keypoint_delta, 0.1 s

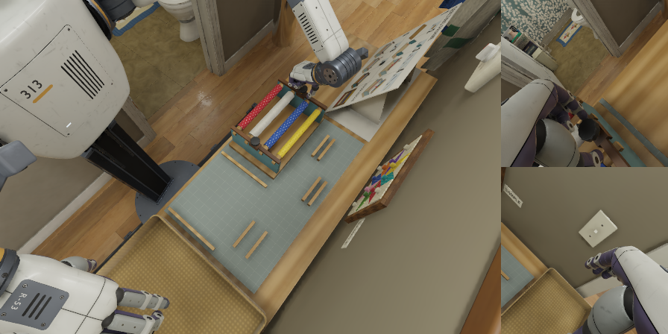R -178 366 -27, 0 100 0, 90 0 -44, 96, tips 15 -12 123, 21 106 124, 4 106 125, -13 107 122, -28 104 102. L 163 663 535, -1 100 0, 55 0 -84, 27, tips 15 -18 124, 15 -76 125, 7 -44 74, -10 -40 66, -21 -39 60. Base. Camera 802, -2 93 37, 100 2 0

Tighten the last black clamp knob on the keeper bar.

R499500501501499499501499499t500500500 L501499503503500496497500503t500500500i500500500m500500499r500500500l500500500 B500500500
